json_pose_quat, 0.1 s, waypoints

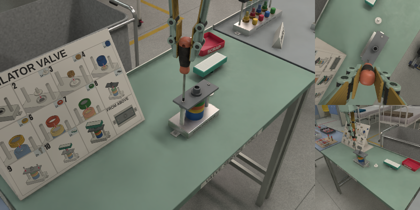R 840 496 288, 0 0 -100, -93 -37 0, 31. Camera 379 1066 736, 53 -54 -66, -71 -70 0
{"arm": {"position": [0.840, 0.496, 0.288], "rotation": [0.001, -0.828, 0.560, 0.000], "gripper": 0.031}}

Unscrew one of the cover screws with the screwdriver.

{"arm": {"position": [0.839, 0.496, 0.285], "rotation": [0.001, -0.920, 0.392, 0.000], "gripper": 0.000}}
